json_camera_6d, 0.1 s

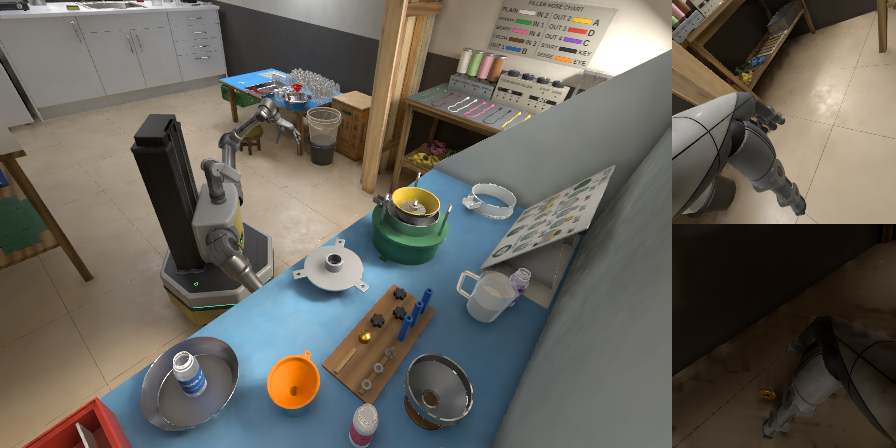R 161 780 1291, 73 60 32, -19 63 -76, 72, tips 9 -10 133, 16 110 135, 7 47 80, -11 44 71. L -288 -488 1882, -7 76 65, -98 5 -17, 104, tips 9 10 133, 25 -112 135, 7 -113 135, -11 -113 131. Base. Camera 1464, 7 -76 -65
{"right": {"position": [0.161, 0.780, 1.291], "rotation": [0.657, -0.492, -0.571, -0.188, 0.626, -0.757], "gripper": 0.072, "thumb": [0.009, -0.010, 0.133], "index": [0.016, 0.110, 0.135], "middle": [0.007, 0.047, 0.080], "ring": [-0.011, 0.044, 0.071]}, "left": {"position": [-0.288, -0.488, 1.882], "rotation": [0.160, 0.648, -0.744, -0.985, 0.051, -0.167], "gripper": 0.104, "thumb": [0.009, 0.010, 0.133], "index": [0.025, -0.112, 0.135], "middle": [0.007, -0.113, 0.135], "ring": [-0.011, -0.113, 0.131]}, "base": [0.000, 0.000, 0.000]}

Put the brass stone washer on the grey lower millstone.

{"right": {"position": [0.161, 0.780, 1.291], "rotation": [0.657, -0.493, -0.570, -0.188, 0.625, -0.757], "gripper": 0.072, "thumb": [0.008, -0.010, 0.133], "index": [0.016, 0.112, 0.135], "middle": [0.007, 0.047, 0.081], "ring": [-0.011, 0.044, 0.071]}, "left": {"position": [-0.288, -0.488, 1.882], "rotation": [0.160, 0.648, -0.745, -0.985, 0.051, -0.167], "gripper": 0.104, "thumb": [0.009, 0.010, 0.133], "index": [0.025, -0.112, 0.135], "middle": [0.007, -0.113, 0.135], "ring": [-0.011, -0.113, 0.131]}, "base": [0.006, -0.017, 0.005]}
